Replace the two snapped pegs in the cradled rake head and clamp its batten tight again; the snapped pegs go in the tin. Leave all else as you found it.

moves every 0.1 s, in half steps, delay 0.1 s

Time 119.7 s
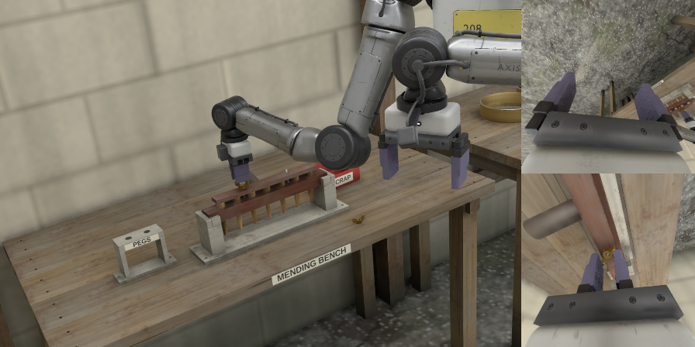C522 R467664645500600500544500410020e530630595 L546598474500600500418500557094e626559456

R502500502498376500500
R502500502498376500500
R498500500498376500500e540508593
R498500500498376500500
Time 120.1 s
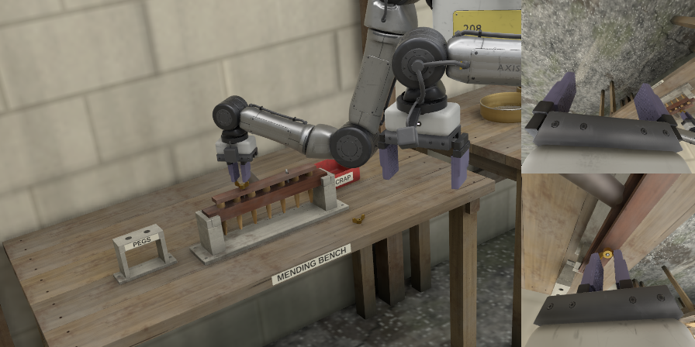C522 R467664645500600500597500478020e539634610 L546598474500600500418500557094e626559456

R501500504500376500500
R500500500498376500500e527486593
R500500500498376500500
R500500502498376500500
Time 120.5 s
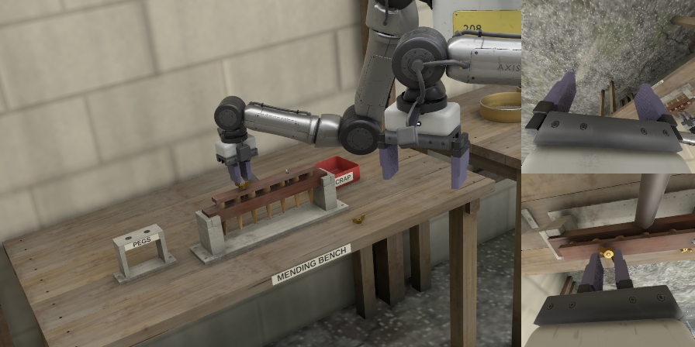C522 R467664645500600500579499562020e545633630 L546598473500600500418500557094e626559456

R500500502498376500500
R500498500498376500500
R500500500498376500500
R498500500498376500500
